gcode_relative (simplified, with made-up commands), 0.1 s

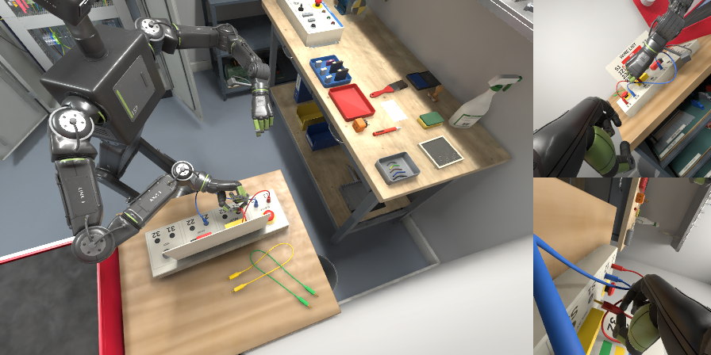R 520 -230 97, 69 -59 -41, 67 74 5, 0, tips 17 34 107, 19 53 108, 6 43 67, -10 41 59, -22 40 54. L 488 75 120, 15 -36 -92, -30 87 -39, 15, tips 18 -25 106, 17 -68 108, 6 -43 74, -10 -40 66, -22 -40 59. Base. Camera 652 -536 894, -9 49 -87, 97 26 4

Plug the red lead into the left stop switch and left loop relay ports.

T1 G91 G1 X0.1 Y0.0 Z-1.6
